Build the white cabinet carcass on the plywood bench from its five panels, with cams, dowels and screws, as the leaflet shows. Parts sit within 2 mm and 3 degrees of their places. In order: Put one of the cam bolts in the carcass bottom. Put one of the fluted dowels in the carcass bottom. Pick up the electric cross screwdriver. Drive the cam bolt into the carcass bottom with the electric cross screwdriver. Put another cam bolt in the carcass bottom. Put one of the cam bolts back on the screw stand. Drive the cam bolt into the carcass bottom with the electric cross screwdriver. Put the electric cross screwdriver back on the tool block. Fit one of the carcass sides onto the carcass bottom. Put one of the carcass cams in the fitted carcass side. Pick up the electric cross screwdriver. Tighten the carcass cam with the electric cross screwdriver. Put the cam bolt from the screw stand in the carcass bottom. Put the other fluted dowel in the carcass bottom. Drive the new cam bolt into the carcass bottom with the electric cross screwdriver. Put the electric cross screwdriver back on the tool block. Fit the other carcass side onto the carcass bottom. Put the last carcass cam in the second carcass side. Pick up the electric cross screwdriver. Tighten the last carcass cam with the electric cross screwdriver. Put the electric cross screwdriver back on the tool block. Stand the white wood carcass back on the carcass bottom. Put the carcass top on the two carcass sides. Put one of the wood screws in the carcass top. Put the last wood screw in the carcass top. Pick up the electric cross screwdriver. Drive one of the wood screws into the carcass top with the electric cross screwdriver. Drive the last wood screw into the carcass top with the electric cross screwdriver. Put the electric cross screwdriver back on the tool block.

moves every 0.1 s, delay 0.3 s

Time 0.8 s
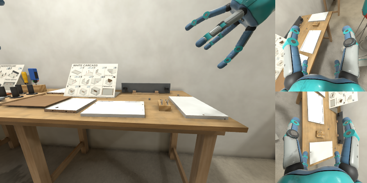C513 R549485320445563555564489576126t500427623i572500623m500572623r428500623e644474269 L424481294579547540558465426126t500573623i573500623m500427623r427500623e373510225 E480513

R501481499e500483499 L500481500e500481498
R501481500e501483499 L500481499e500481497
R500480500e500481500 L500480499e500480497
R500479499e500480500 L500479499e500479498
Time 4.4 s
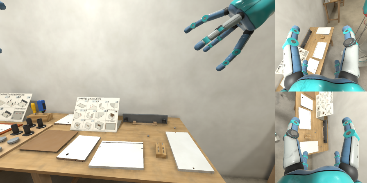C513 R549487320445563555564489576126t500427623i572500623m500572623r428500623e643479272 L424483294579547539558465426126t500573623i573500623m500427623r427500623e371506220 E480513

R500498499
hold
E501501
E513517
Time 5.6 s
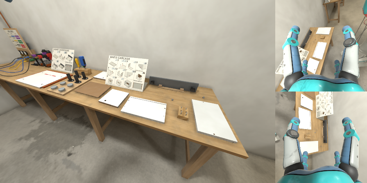C536 R576476302465563569584489553126t500427623i572500623m500572623r428500623e651468227 L449472316588547513532465412126t500573623i573500623m500427623r427500623e376495262 E498537

hold
hold
hold
hold
B500500504
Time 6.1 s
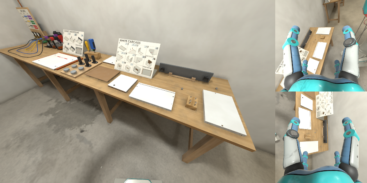C541 R581474297470563571588489547126t500427623i572500623m500572623r428500623e650466217 L456470320588547507525465410126t500573623i573500623m500427623r427500623e379492271 E502542

B500500516
B499500533
R499499499 L499499498 B499501548
L498499498 B499502559
R499499501 B498503567
B498504572
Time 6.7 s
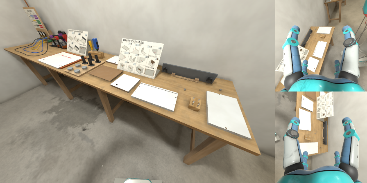C541 R581474297470563571588489547126t500427623i572500623m500572623r428500623e650466217 L456470320588547507525465410126t500573623i573500623m500427623r427500623e379492271 E502542

R500498500 L500498499500499500500 B499506571
B499509564
L500499501500500500500 B499510554
R500499499 B500512544
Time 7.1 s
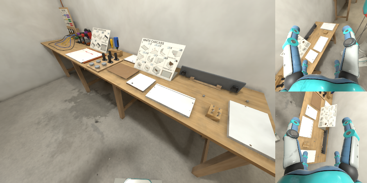C541 R581474298470563571588489547126t500427623i572500623m500572623r428500623e650466217 L455470320588547507526465410126t500573623i573500623m500427623r427500623e379493271 E502542

B500513527
R501499499 B501515510
L502499499 B507515502
B516516497
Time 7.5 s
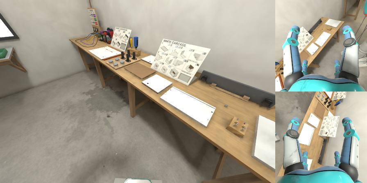C541 R581474298470563571588489547126t500427623i572500623m500572623r428500623e650465218 L455470320588547507526465410126t500573623i573500623m500427623r427500623e379493271 E502542

B526515484
B535514479
R502501505 B543513478
B551512478
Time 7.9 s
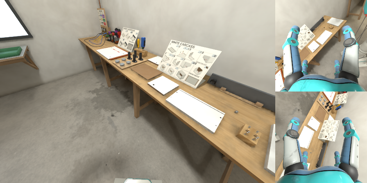C541 R581474297470563572588489547126t500427623i572500623m500572623r428500623e650466219 L456469320588547508526465410126t500573623i573500623m500427623r427500623e379493272 E502542

B558511477
B562510477
B566509477
B568508477
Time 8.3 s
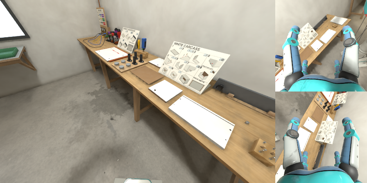C541 R581474297470563572588489547126t500427623i572500623m500572623r428500623e650466217 L456470320588547507526465410126t500573623i573500623m500427623r427500623e378493271 E502542

B569506477
B566505477
R500498498 L500498498 B563504476
B558503476
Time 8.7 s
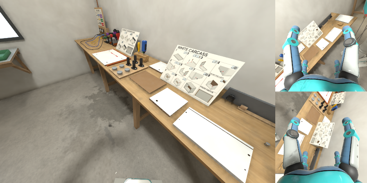C541 R581474297470563572588489547126t500427623i572500623m500572623r428500623e650466217 L456470320588547507526465410126t500573623i573500623m500427623r427500623e379492271 E502542

B553502476
B544502476
B535501478
B526501478
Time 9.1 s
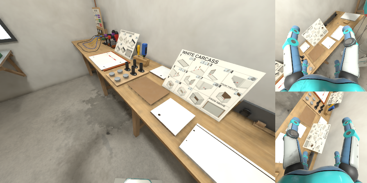C541 R582474297470563571588489547126t500427623i572500623m500572623r428500623e650466217 L456470320588547507526465410126t500573623i573500623m500427623r427500623e379492271 E502542

B516501480
B506500481
B501499481
B500499476
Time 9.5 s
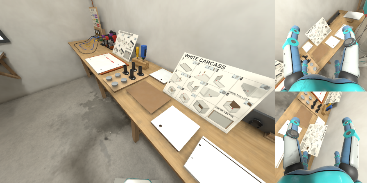C542 R582474297470563571588489547126t500427623i572500623m500572623r428500623e650466217 L456470320588547507526465410126t500573623i573500623m500427623r427500623e379492270 E502542

B499498464
L501500502 B499497452
L502499501500501500500 B499497440
R501499499 B499495433
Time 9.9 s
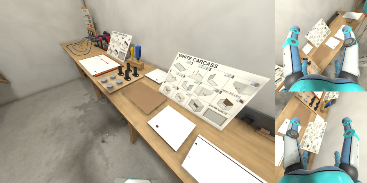C541 R581474297470563572588489547126t500427623i572500623m500572623r428500623e650467218 L456470320588547507526465410126t500573623i573500623m500427623r427500623e379493271 E502542

B499493429
L500499500 B499491426
R501499500 B499490425
L501499500 B499488428
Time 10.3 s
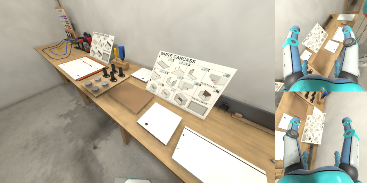C541 R582474297470563572588489547126t500427623i572500623m500572623r428500623e650467217 L456470320588547506525465410126t500573623i573500623m500427623r427500623e379492271 E502542

B499486434
B498484445
B497482456
L499499499 B497480468
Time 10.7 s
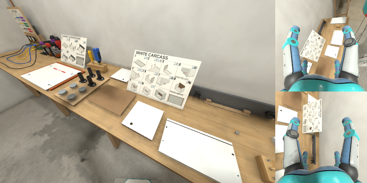C541 R582474297470563572588489547126t500427623i572500623m500572623r428500623e650467217 L456470320588547506525465410126t500573623i573500623m500427623r427500623e379492272 E502542

R499499500 B497479478
L499499500
hold
R499498498 L499498497
